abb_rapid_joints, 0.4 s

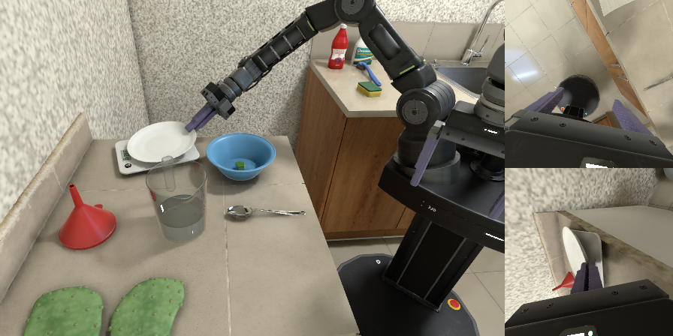R joints 99 25 28 92 63 38 -26, 374 -744 53, 80 -21 -56, -54 15 -83, 4. L joints -62 24 -20 94 -7 77 45, 386 -66 203, 0 0 -100, 0 -100 0, 110. Torso joints 571. Camera 914 -93 537, -64 -48 -60, -63 78 4
T_ROB_R: MoveAbsJ [99.0,25.4,28.2,91.5,63.2,38.0,-26.1], vmax, fine, tool0;
T_ROB_R: g_MoveTo 4.3;
T_ROB_L: MoveAbsJ [-61.8,23.6,-20.2,94.3,-6.9,77.1,44.6], vmax, fine, tool0;
T_ROB_L: g_MoveTo 110.0;
Set_torso [570.6];

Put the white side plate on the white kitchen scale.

T_ROB_R: MoveAbsJ [98.4,25.8,27.8,91.7,62.6,36.8,-26.4], vmax, fine, tool0;
T_ROB_R: g_MoveTo 23.3;
T_ROB_L: MoveAbsJ [-61.8,23.7,-20.2,94.2,-6.9,77.2,44.6], vmax, fine, tool0;
